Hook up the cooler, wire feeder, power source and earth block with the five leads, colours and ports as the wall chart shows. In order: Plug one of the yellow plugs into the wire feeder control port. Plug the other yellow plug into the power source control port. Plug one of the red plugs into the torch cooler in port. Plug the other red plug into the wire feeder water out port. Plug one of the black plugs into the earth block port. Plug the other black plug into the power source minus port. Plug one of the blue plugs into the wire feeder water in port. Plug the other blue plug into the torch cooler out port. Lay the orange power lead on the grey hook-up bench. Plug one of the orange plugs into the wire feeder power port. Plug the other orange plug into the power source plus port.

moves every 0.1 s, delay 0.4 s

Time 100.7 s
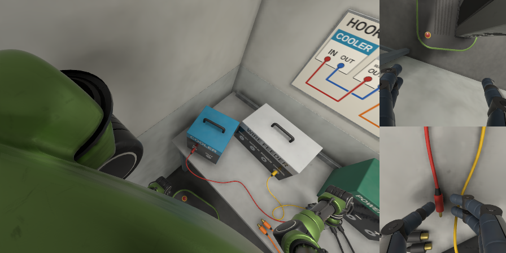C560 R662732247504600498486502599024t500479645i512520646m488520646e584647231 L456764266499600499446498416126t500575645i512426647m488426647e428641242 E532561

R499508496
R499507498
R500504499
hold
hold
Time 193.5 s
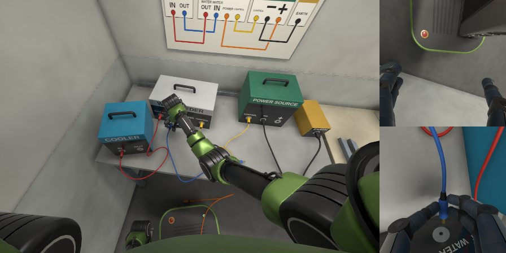C557 R474694380459590514410457512009t500488644i512515646m488513647e526637299 L447765230500600498511498401126t500575645i512426647m488426647e441642194 E493557

Rt500527485m500474486
R501499500
R501500501
R502500503
R503500505500501500500
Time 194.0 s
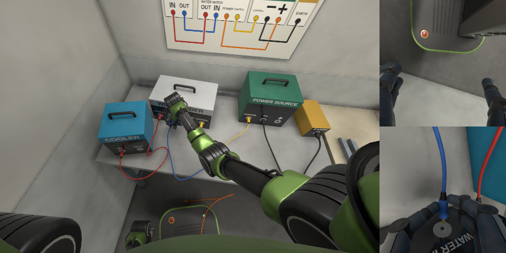C557 R474696384458590515411456512009t500488644i512515646m488513647e525634303 L447764230500600499511499401126t500575645i512426647m488426647e441642194 E493557

R503500506
R503500506
R502499507
R503499507
R503499507
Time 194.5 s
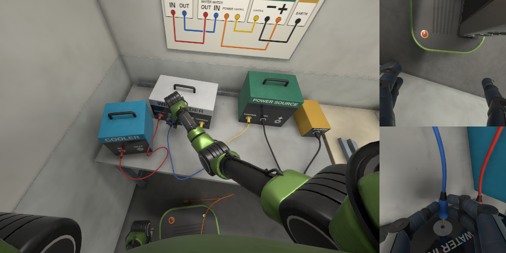C557 R475696385458590515411456513009t500488644i512515645m488513646e525633304 L447764230500600498511498401126t500575645i512426647m488426647e441642194 E493557

R503499506
R502499506
R502499506
hold
hold
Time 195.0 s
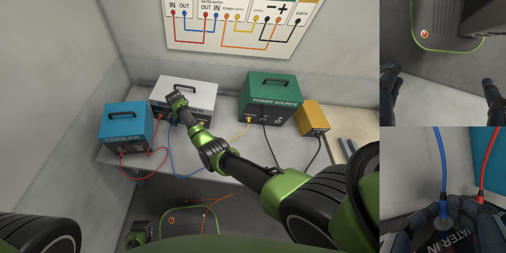C557 R476696389458590515411456513009t500488644i512515645m488513646e525631307 L447764230500600499511499401126t500575645i512426647m488426647e441642194 E493557

R501499501501500500500
R501499501
hold
hold
R502499503501501500500
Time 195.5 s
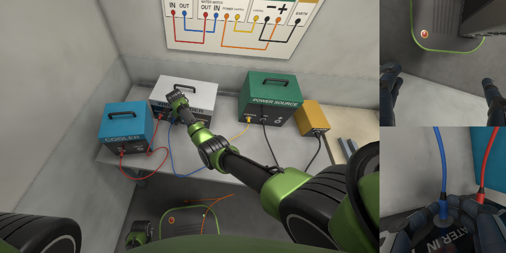C557 R476696390458590515411457513009t500488644i512515645m488513646e524630308 L447765230500600499511498401126t500575645i512426647m488426647e441642194 E493557

R502499505
R503499507502500500500
R503499510
R503499511
R503499512501501500500
R503499512t500529483i500478490m500475488
hold
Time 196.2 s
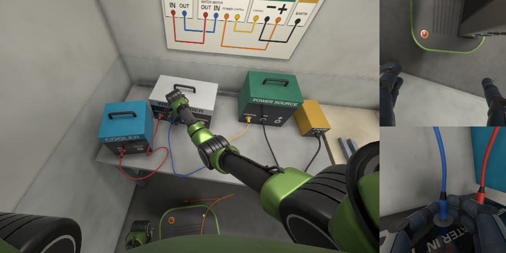C557 R476696391459590516411457513009t500488644i512515645m488513646e524630309 L447765230500600499511499401126t500575645i512426647m488426647e441642195 E493557

hold
hold
R502499505
R501499502
R500499500
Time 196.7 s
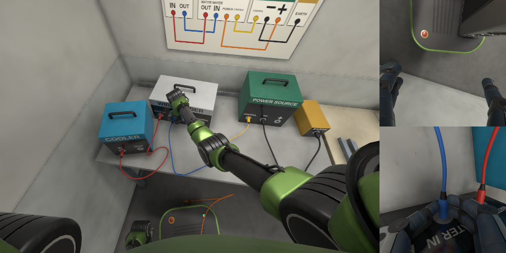C557 R477696393459590516411457512009t500488644i512515646m488513646e524628311 L447765230500600499511499401126t500575645i512426647m488426647e441642195 E493557

R500499498
R500499498
hold
hold
hold
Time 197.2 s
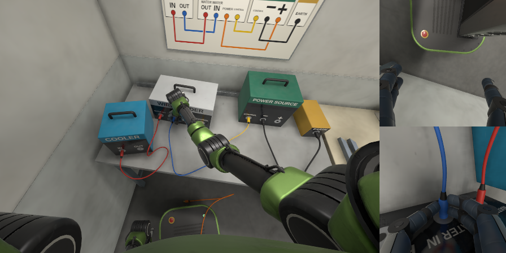C557 R477696392459590517411457512009t500488644i512515646m488513647e524629309 L447765230500600499511499401126t500575645i512426647m488426647e441642194 E493557

R501499500
R501500501t500522488i500483493m500480491
Rt500508497i500494498m500493498
Rt500499500i500501500m500501500
Rt500498500i500502500m500502500
Rt500497500i500503500m500503500
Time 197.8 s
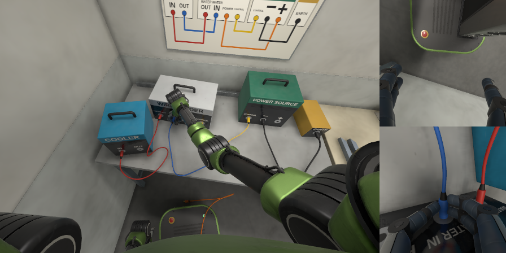C557 R476696391459590517411457513009t500488644i512515646m488513647e524630308 L447764230500600499511498401126t500575645i512426647m488426647e441642194 E493557

Rt500496500i500504500m500504500
Rt500494500i500505500m500505499
Ri500503501m500504500
Rt500497501i500500501m500502500
hold
